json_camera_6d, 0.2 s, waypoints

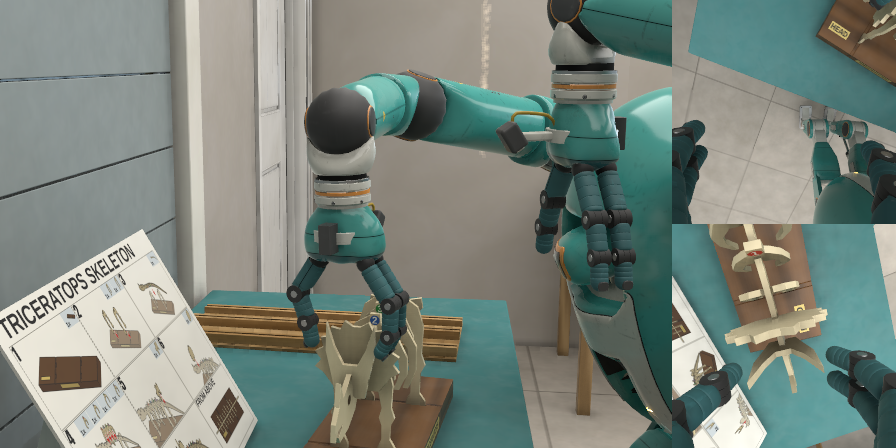R 12 123 972, 3 98 17, 89 5 -45, 70, tips 0 -44 146, 12 43 147, -12 43 147. L 231 30 860, 1 98 19, -18 -19 97, 126, tips 0 75 145, 12 -74 147, -12 -74 147. Base. Camera 485, 0 -98 -18
{"right": {"position": [0.012, 0.123, 0.972], "rotation": [0.449, -0.171, 0.877, 0.893, 0.048, -0.448], "gripper": 0.070, "thumb": [0.000, -0.044, 0.146], "index": [0.012, 0.043, 0.147], "middle": [-0.012, 0.043, 0.147]}, "left": {"position": [0.231, 0.030, 0.860], "rotation": [-0.984, 0.039, -0.175, -0.179, -0.187, 0.966], "gripper": 0.126, "thumb": [0.000, 0.075, 0.145], "index": [0.012, -0.074, 0.147], "middle": [-0.012, -0.074, 0.147]}, "base": [0.000, 0.000, 0.000]}

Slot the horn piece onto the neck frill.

{"right": {"position": [0.012, 0.107, 0.969], "rotation": [0.449, -0.171, 0.877, 0.893, 0.048, -0.448], "gripper": 0.071, "thumb": [0.000, -0.045, 0.145], "index": [0.012, 0.043, 0.147], "middle": [-0.012, 0.043, 0.147]}, "left": {"position": [0.231, 0.030, 0.860], "rotation": [-0.984, 0.039, -0.175, -0.179, -0.188, 0.966], "gripper": 0.126, "thumb": [0.000, 0.075, 0.145], "index": [0.012, -0.074, 0.147], "middle": [-0.012, -0.074, 0.147]}, "base": [0.000, 0.000, 0.000]}
